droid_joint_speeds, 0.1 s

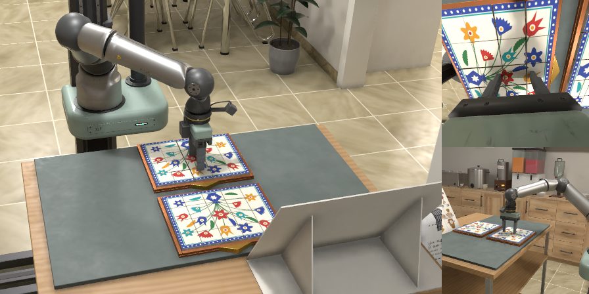R joints 24 54 72 88 -52 77 -37, 576 175 44, 0 0 -100, 100 0 0, 62. Torso joints 361. Base. Camera 2056 -270 1069, -80 27 -54, 30 95 5

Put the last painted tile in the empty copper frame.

[0.07, -0.20, 0.13, 0.01, 0.17, 0.14, -0.03, 0.44, 0.000, 0.000, 0.000, 0.00]
